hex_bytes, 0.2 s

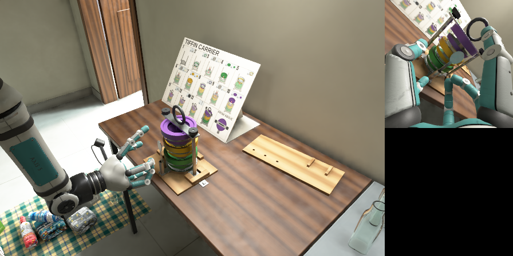R -137 535 607, 79 7 60, 60 11 -80, 51, tips 0 -76 147, 93 -30 143, 7 10 133, -8 10 133, -55 -17 147. Base. Camera 1384, -2 57 82, 100 3 0

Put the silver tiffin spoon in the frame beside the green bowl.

89B7F16707EB6BA783AEA800800800800800800800800800800800800800800800800800800
